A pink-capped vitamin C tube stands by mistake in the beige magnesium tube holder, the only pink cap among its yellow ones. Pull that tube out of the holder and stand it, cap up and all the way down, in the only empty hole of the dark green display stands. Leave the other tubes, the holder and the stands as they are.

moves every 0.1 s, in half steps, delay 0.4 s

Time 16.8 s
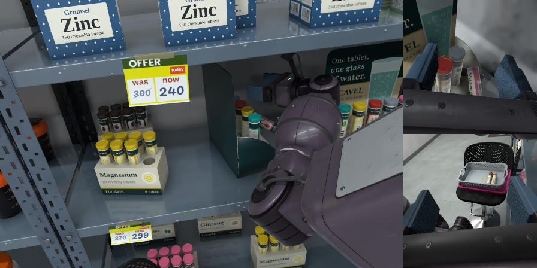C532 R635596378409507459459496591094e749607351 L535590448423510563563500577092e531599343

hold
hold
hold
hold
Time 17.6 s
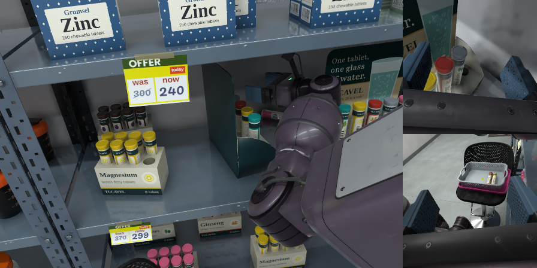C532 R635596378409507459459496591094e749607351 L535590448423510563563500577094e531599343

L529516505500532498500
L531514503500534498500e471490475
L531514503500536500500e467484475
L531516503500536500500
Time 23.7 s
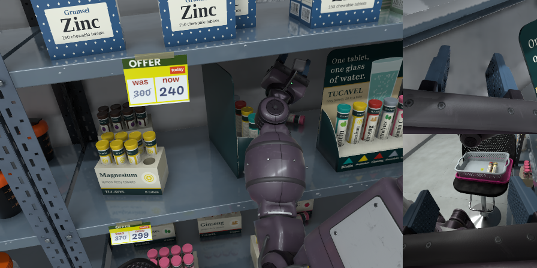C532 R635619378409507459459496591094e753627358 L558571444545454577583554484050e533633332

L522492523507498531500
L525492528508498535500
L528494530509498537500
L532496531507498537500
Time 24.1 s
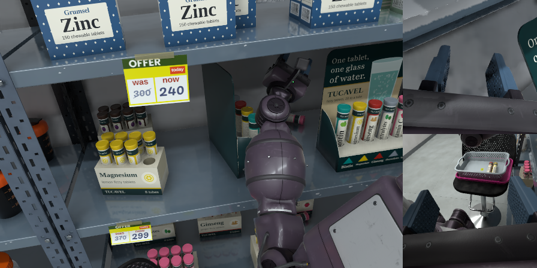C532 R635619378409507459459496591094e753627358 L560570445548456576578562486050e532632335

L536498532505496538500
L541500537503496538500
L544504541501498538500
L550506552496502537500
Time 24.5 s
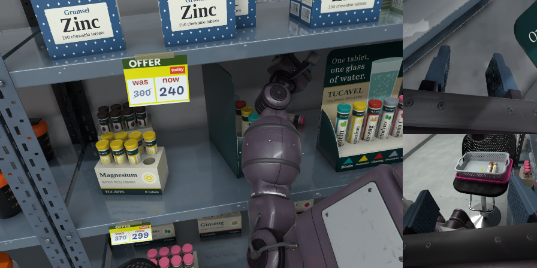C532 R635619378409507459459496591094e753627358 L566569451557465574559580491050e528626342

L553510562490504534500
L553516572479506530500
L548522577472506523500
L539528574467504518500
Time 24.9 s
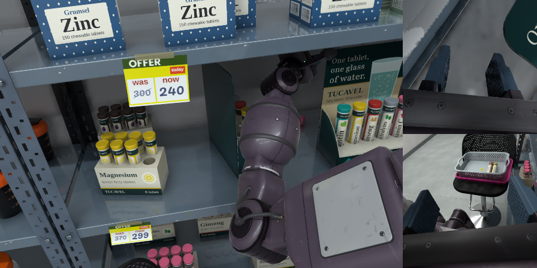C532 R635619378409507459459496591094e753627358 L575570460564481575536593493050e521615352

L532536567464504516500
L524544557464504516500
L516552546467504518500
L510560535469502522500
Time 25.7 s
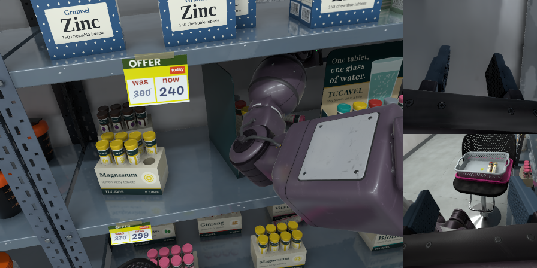C532 R635619378409507459459496591094e753627358 L589584485568531567506588453050e526594378

L488564502477504530500
L486560498477502530500e505470519
L481556495477502530500
L476550492477502532500
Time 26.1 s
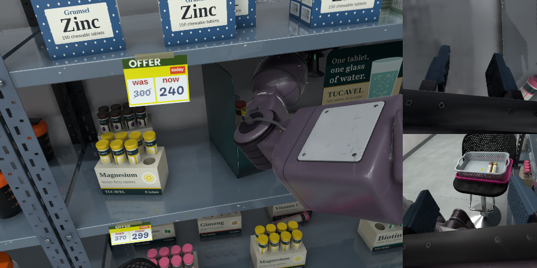C532 R635619378409507459459496591094e753627358 L589598488560556557487578438050e529589383

L476550488477502532500
L474548488477502532500
L471548487477502530500
L469544485479502532500
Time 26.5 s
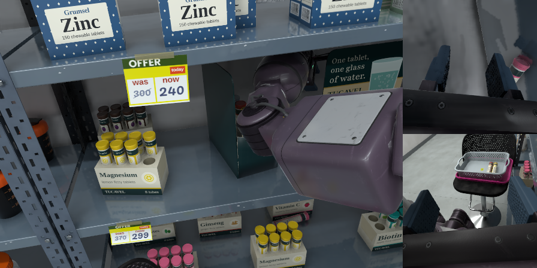C532 R635619378409507459459496591094e753627358 L585610487547576545470562427050e531584386

L468544481479502532500
L468540481481502530500
L469536485482500527500
L478526488487500520500
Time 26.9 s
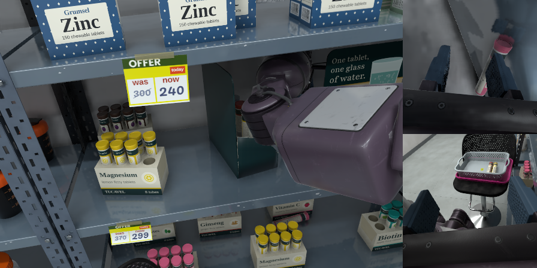C532 R635619378409507459459496591094e753627358 L580620484529590532457542420050e533581389

L484516493490500514500
L493510495495500507500
L498504498
hold
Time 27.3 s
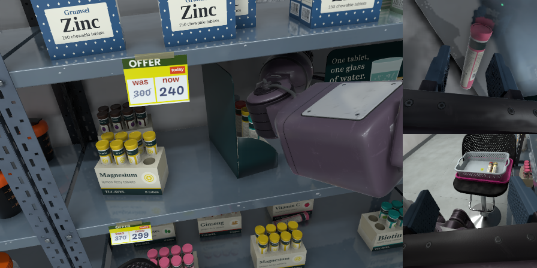C532 R635619378409507459459496591094e753627358 L574627481511597521450523416050e535579391

hold
L501516504498500502493
L499530508
L499538508496500503500
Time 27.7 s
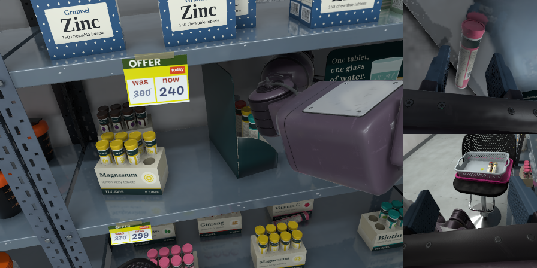C532 R635619378409507459459496591094e753627358 L573629481508598519450520416050e536579392

L497534509498500502500
L501530506498500502500
L501524504
L503522504
L501520504
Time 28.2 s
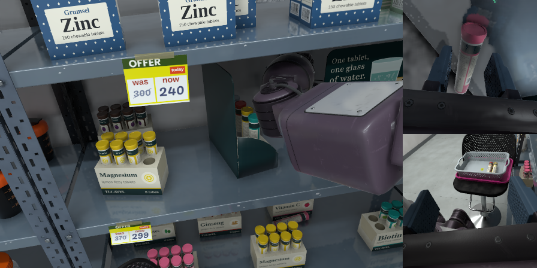C532 R635619378409507459459496591094e753627358 L573634482506598517449518416043e540581393

L500512502
hold
hold
L500500500500500500460
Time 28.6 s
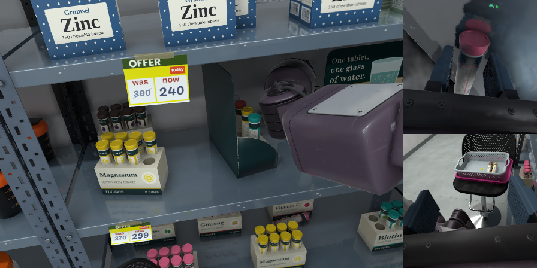C532 R635618378409507459459496591094e753627358 L573640483506599516449517415043e543583394

L500500500500500500460
L500500500500500500460
L500500500500500500460
hold
hold
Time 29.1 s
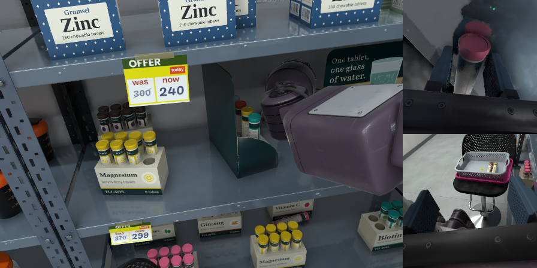C532 R635619378409507459459496591094e753627358 L573641483506599516449517416043e543583394

L500492498
L499480496
L499468494e481480497
L501460492
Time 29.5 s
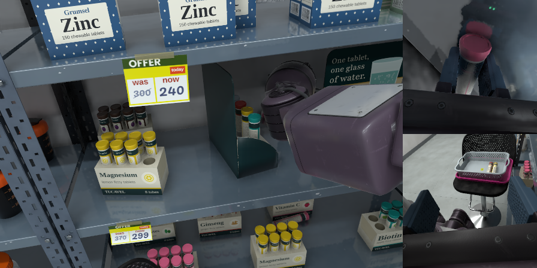C532 R635619378409507459459496591094e753627358 L573641483506599516449517416028e543583394

L500462490
L499470492
L499480496
hold
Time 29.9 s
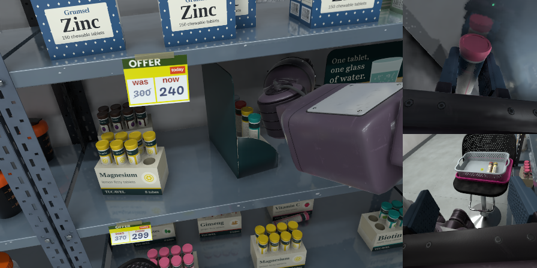C532 R635618378409507459459496591094e753627358 L573635482506598516449517416028e540580393

hold
hold
L499498494499506496500
L498498488494512491500
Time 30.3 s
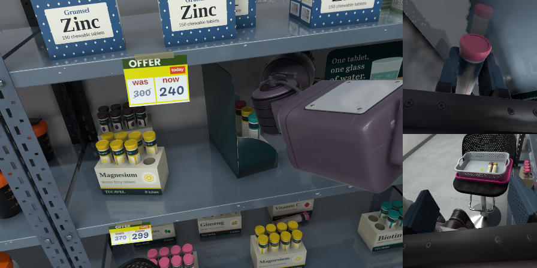C532 R635619378409507459459496591094e753627358 L573631481506599516449517416028e538579393

L495496483491520485500
L495494481489526484500
L494494477489530482500
L494494479488532480500
L495494481491532481500
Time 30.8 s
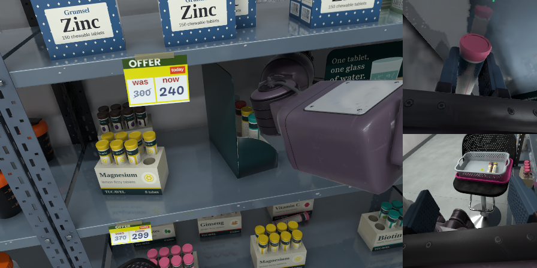C532 R635618378409507459459496591094e753627358 L573630479511599513445517418028e536579392

L495492485495534481500
L500492486499534482500
L502492487503534483500
L506492489505536485500
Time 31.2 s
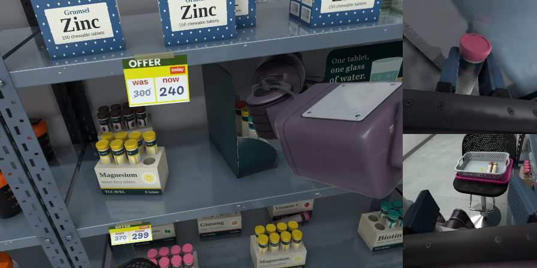C532 R635619378409507459459496591094e753627358 L571629475526597502431520430028e535580391

L508492490509536484500
L513492494514534485500
L515492493516534489500
L516490497519532491500
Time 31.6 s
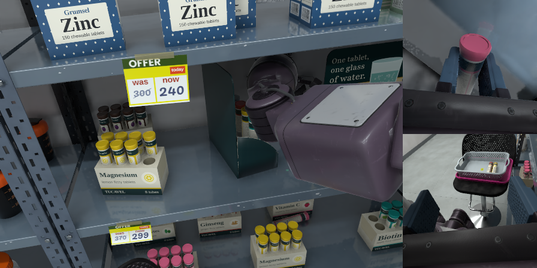C532 R635619378409507459459496591094e753627358 L571628472537593494419529449028e535581390

L518492499521532492500
L518492499523532492500e493502493
L518492501523530494500e491500493
L516490501525530494500
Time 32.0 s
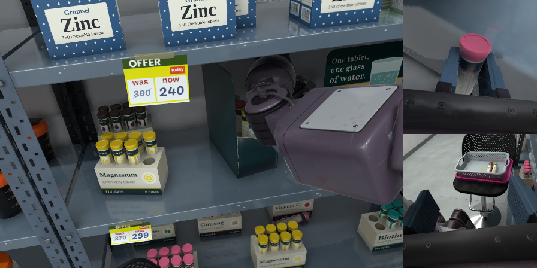C532 R635619378409507459459496591094e753627358 L574626471544589493413541473028e534582389

L518492501526530496500
L515490503526528497500
L515488503528528497500
L513488504528528497500
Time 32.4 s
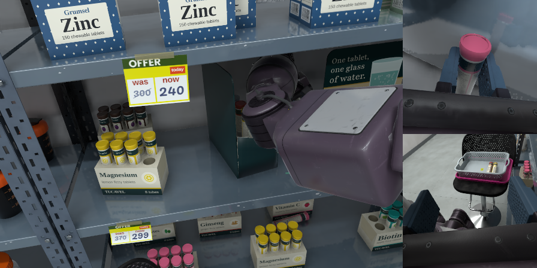C532 R635619378409507459459496591094e753627358 L578624471548588497412548500028e532583388

L513490504528528499500
L511490504529528501500
L511490504529528501500
L509488505527528501500
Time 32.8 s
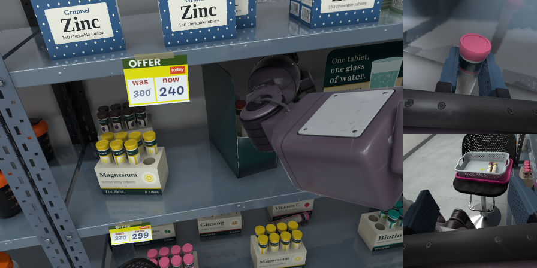C532 R635618378409507459459496591094e753627358 L581622471550586504416547527028e531584387

L507490505527528501500
L505490503527530503500
L503492504527528503500
L501490504527528505500
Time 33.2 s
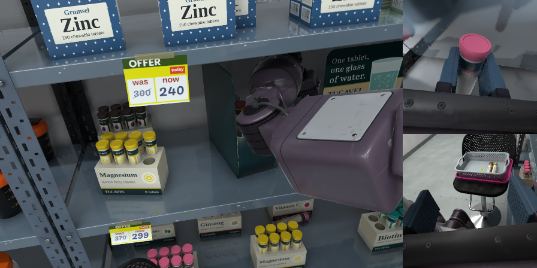C532 R635619378409507459459496591094e753627358 L583620472552585511424539552028e530585385

L499492504527528505500
L497492507528526507500
L495494507528524509500
L495494509531524513500
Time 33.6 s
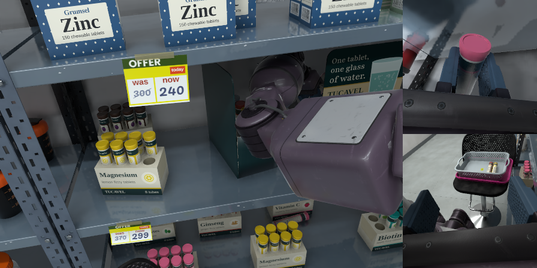C532 R635619378409507459459496591094e753627358 L584618473553583517436526573028e529586384

L495496509531522513500
L493498509529520515500e486492492
L492498510529518517500
L492496510532514521500
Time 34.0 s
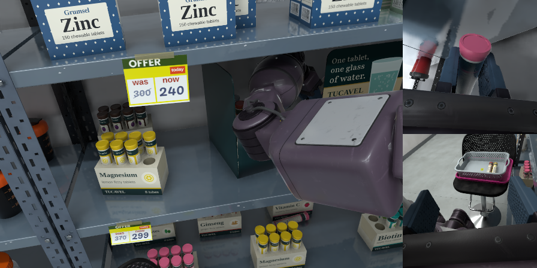C532 R635619378409507459459496591094e753627358 L583617474551582524450506587028e527586383

L491498508532512521500
L489498508530512521500
L487496506530512523500
L486496502530510523500
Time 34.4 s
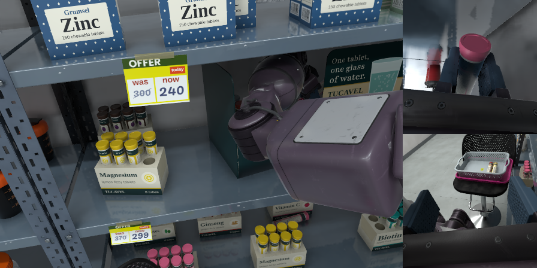C532 R635619378409507459459496591094e753627358 L582616476546582535464481591028e524585381

L484494499530510523500
L481496497529510525500
L479494494527510526500
L476496488527508526500
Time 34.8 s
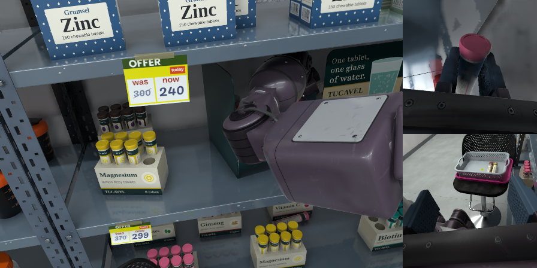C532 R635619378409507459459496591094e753627358 L580616478536579550477456587028e521585378

L473496484527508528500
L472496480526508530500
L470496479524508530500
L467498475522506531500
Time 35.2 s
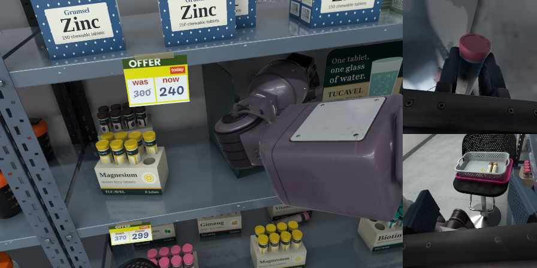C532 R635619378409507459459496591094e753627358 L575615477527573563492437577028e516584374

L467500475522504531500
L467502473520502533500
L467502473520502535500
L467500475518500535500
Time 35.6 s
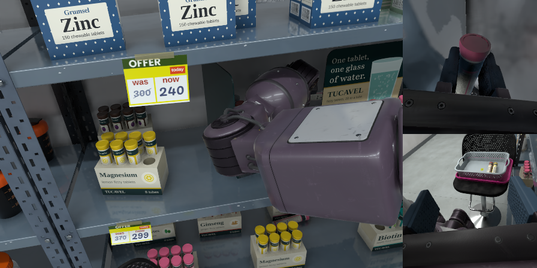C532 R635619378409507459459496591094e753627358 L569614473516565574511424564028e511584367

L465500476518498535500
L468500477518496533500
L467500475516494536500
L466496478514492536500
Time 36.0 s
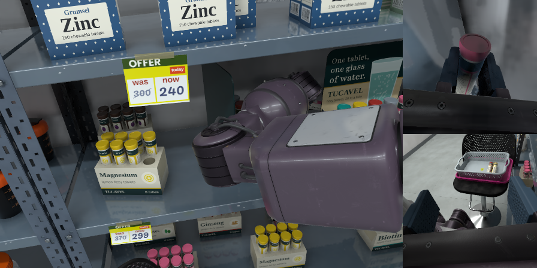C532 R635619378409507459459496591094e753627358 L562614468503556583531420552028e506585361

L466494480514490536500
L466494482512490536500
L467492484509490537500
L469488483507488537500
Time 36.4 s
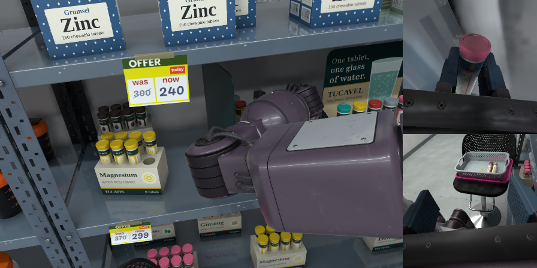C532 R635619378409507459459496591094e753627358 L555614463487544589549425544028e504586356

L469486485504486536500
L471484487502484536500
L472480489500482536500
L476476488498482535500
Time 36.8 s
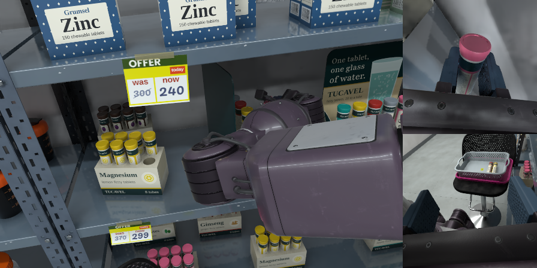C532 R635619378409507459459496591094e753627358 L548613459471531590564436543028e503586354

L480472489496480533500
L482472489491478532500
L484468491489478530500
L486466488487478531500
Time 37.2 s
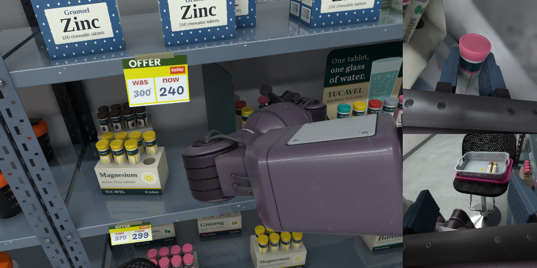C532 R635619378409507459459496591094e753627358 L542609456454520586573454550028e503585356

L488464488487476529500
L490466490486476527500
L490468492488478522500
L491474493491484518500
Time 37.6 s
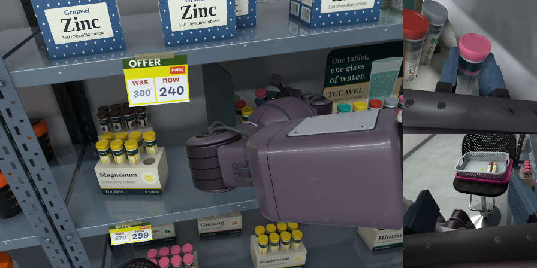C532 R635619378409507459459496591094e753627358 L539603454438513577573474563028e505582360

L493482495494490511500e504484513
L498490498497494507500
hold
L500500500
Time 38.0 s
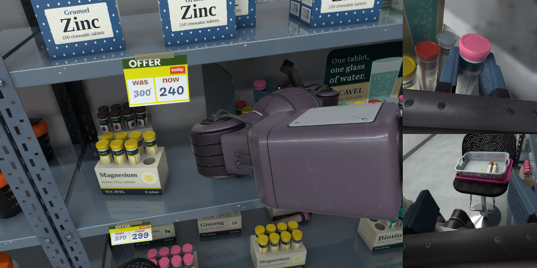C532 R635619378409507459459496591094e753627358 L537596452425508566565493575028e507580365

hold
hold
R500494500 L500502500
R500484500e503480504 L500504500e505492495
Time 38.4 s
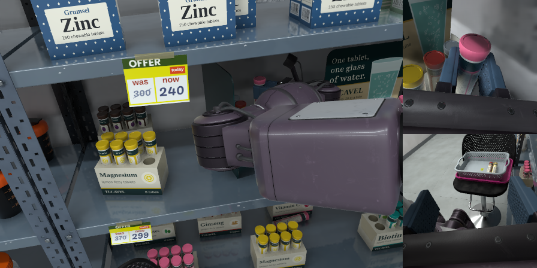C532 R635619378409507459459496591094e753627358 L536595452422506563563498578028e507578366

R500476500e503468504 Le509486492
R502468500502500500500e502460500 Le512480490
R502466498e499460496 Le514482489
R500462500e499454496 Le514476489
R500464500e499456494 L500502500e514476489
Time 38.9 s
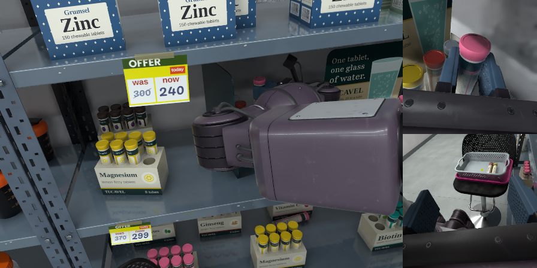C532 R635616378409507459459496591094e754623359 L536595452422505563563498578028e508577365

R500466500e499458494 L500500498e513478492
R500468500e499464496 Le511480492
R500474500498500500500e500470498 L500500500e509484494
R500484500e500480498 Le506488497
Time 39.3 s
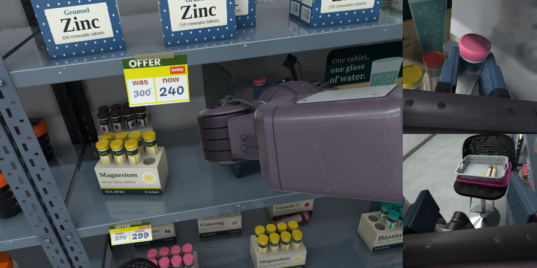C532 R635609378409508459459495591094e754615358 L536595452422506563563497578028e511572363

R500492500e500488498
hold
hold
hold
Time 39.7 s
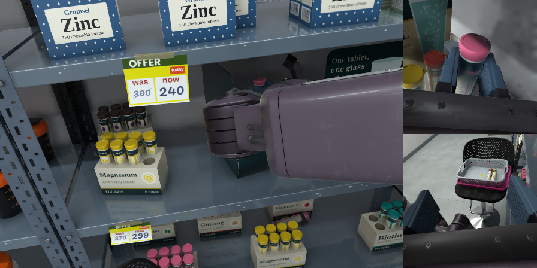C532 R635603378409507459459496591094e754608358 L536595451422506563563498578028e513569362

hold
L489494516
L474492535500496500500
L457490556502492498500
L447492566501488496500
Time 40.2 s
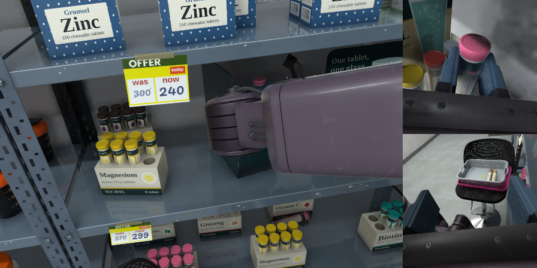C532 R635602378409507459459496591094e754608357 L536595451422506563563498578028e514569362

L445492558499478496500
L453496543495470497500
L466496524493466497500
L473498509494466499500
